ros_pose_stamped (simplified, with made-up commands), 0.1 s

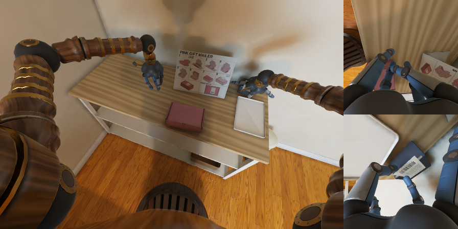R 913 -484 887, 53 -23 -82, 75 -32 57, 30, tips 0 -25 179, 145 0 159, 0 25 179, -140 0 163. L 772 214 987, 10 -1 -99, 79 61 7, 0, tips 0 -28 160, 32 -6 189, -1 -37 190, -32 -4 189. Base. Head 8 55. Camera 110 9 1608, 56 8 -82, 14 -99 0
right_pose: {position: {x: 0.9129, y: -0.4843, z: 0.8866}, orientation: {x: 0.797, y: 0.525, z: 0.165, w: 0.250}}
right_gripper: {position: 0.0299}
right_thumb: {thumb_x: 0.0000, thumb_y: -0.0246, thumb_z: 0.1791}
right_index: {index_x: 0.1446, index_y: 0.0001, index_z: 0.1589}
right_middle: {middle_x: 0.0000, middle_y: 0.0249, middle_z: 0.1786}
right_ring: {ring_x: -0.1399, ring_y: 0.0000, ring_z: 0.1628}
left_pose: {position: {x: 0.7722, y: 0.2144, z: 0.9866}, orientation: {x: 0.439, y: 0.897, z: 0.016, w: 0.049}}
left_gripper: {position: 0.0000}
left_thumb: {thumb_x: 0.0000, thumb_y: -0.0277, thumb_z: 0.1603}
left_index: {index_x: 0.0323, index_y: -0.0055, index_z: 0.1895}
left_middle: {middle_x: -0.0008, middle_y: -0.0367, middle_z: 0.1903}
left_ring: {ring_x: -0.0317, ring_y: -0.0038, ring_z: 0.1893}
base: {forward: 0.0000, left: 0.0000, turn_left: 0.000}
head: {pan: 0.140, tilt: 0.959}

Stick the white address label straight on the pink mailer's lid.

right_pose: {position: {x: 0.9212, y: -0.4846, z: 0.8860}, orientation: {x: 0.797, y: 0.525, z: 0.165, w: 0.251}}
right_gripper: {position: 0.0280}
right_thumb: {thumb_x: 0.0000, thumb_y: -0.0215, thumb_z: 0.1791}
right_index: {index_x: 0.1463, index_y: 0.0001, index_z: 0.1575}
right_middle: {middle_x: 0.0000, middle_y: 0.0225, middle_z: 0.1786}
right_ring: {ring_x: -0.1456, ring_y: 0.0000, ring_z: 0.1572}
left_pose: {position: {x: 0.7723, y: 0.2144, z: 0.9867}, orientation: {x: 0.439, y: 0.897, z: 0.016, w: 0.049}}
left_thumb: {thumb_x: 0.0000, thumb_y: -0.0285, thumb_z: 0.1596}
left_index: {index_x: 0.0320, index_y: -0.0053, index_z: 0.1895}
left_middle: {middle_x: -0.0008, middle_y: -0.0345, middle_z: 0.1900}
left_ring: {ring_x: -0.0324, ring_y: -0.0038, ring_z: 0.1897}
base: {forward: 0.0000, left: 0.0001, turn_left: 0.000}
head: {pan: 0.143, tilt: 0.959}
